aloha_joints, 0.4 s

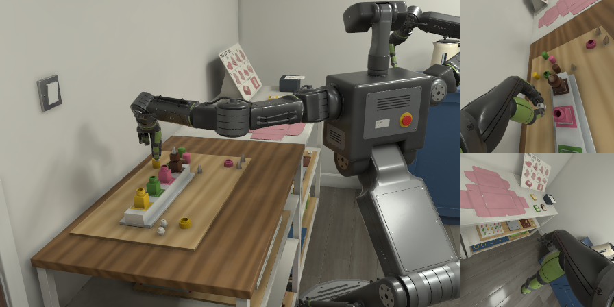R joints -1 114 33 122 -78 74 -136, 383 -306 314, 0 0 -100, 100 0 0, 96, tips 15 -12 123, 21 106 124, 4 106 125, -13 107 122, -28 104 102. L joints 77 115 -79 77 126 -67 -56, 250 669 137, 1 0 -100, -97 23 -1, 9, tips 15 -34 125, 23 -57 125, 6 -58 126, -10 -42 57, -21 -41 51. Torso joints 343. Base. Camera -1220 925 707, 88 -31 -36, -34 -94 -3
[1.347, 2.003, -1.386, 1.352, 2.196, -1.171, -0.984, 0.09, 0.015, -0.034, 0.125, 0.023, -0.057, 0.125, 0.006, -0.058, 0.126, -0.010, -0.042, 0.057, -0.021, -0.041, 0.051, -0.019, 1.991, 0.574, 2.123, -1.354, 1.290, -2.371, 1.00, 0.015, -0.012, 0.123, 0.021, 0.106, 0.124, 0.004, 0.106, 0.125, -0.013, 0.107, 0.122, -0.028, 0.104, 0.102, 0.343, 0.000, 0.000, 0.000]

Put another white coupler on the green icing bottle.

[1.387, 2.125, -1.385, 1.238, 2.242, -1.347, -1.158, 0.00, 0.016, -0.046, 0.121, 0.022, -0.051, 0.123, 0.006, -0.049, 0.122, -0.010, -0.042, 0.057, -0.021, -0.041, 0.051, -0.019, 1.992, 0.574, 2.123, -1.354, 1.289, -2.371, 1.00, 0.015, -0.012, 0.123, 0.021, 0.106, 0.124, 0.004, 0.106, 0.125, -0.013, 0.107, 0.122, -0.028, 0.104, 0.102, 0.343, 0.000, 0.000, 0.000]
